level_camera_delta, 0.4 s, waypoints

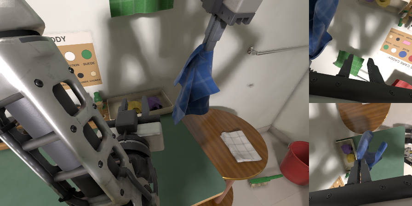R 133 104 379, -10 95 29, 31 30 -90, 4. L -46 209 277, -4 0 100, -99 13 -4, 36. Base. Head -10 37. Camera 1265, 0 60 80, 100 0 0

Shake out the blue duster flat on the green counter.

R480488508501500500501 L489493506512515521500 B500500500 E500500
